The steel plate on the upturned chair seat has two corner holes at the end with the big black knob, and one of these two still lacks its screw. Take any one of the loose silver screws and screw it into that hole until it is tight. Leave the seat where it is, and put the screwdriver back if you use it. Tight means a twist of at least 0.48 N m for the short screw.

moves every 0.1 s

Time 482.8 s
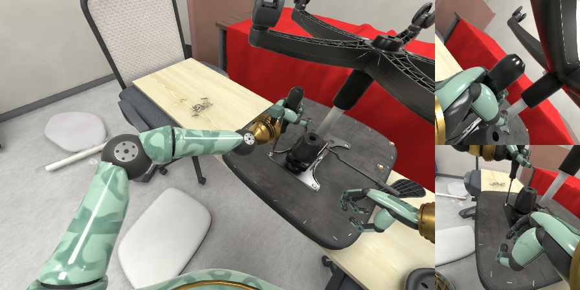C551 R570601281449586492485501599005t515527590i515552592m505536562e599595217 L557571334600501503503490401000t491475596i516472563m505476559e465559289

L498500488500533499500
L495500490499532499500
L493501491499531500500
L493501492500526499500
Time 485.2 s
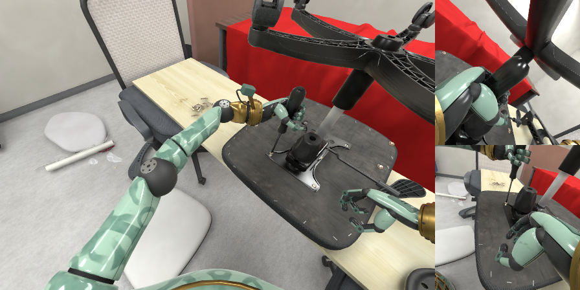C551 R570601281449586492485501599005t515527590i515552592m505536562e599595217 L554571326580500440441490420000t491475596i516474572m505473571e472576289

hold
hold
L500499500501491500500
L502499503501481500500
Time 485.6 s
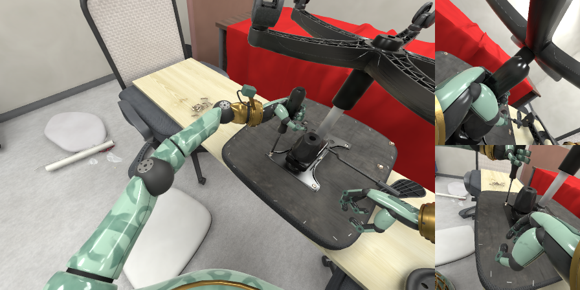C551 R570601281449586492485501599005t515527590i515552592m505536562e599595217 L554571326582500442442490419000t491475596i516474572m505472571e468577290

L502498505500473500500
L504497506500467499500
L503498507500463498500e509447491
L500499511500460499500e530449482
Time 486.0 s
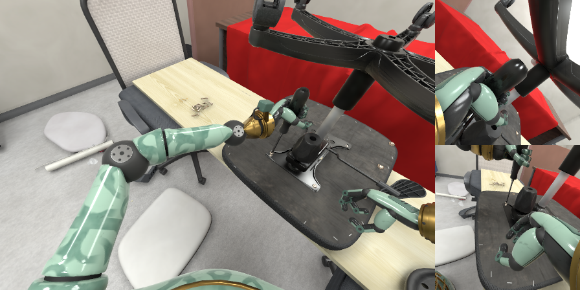C551 R570601281449586492485501599005t515527590i515552592m505536562e599595217 L557571331599499489489490401000t492475596i516474572m505472571e462562290

L496500515500458501500e542464477
L495500514501458501500e546486478
L496500510501465500500e540507486
L497501506500474500500e528518493
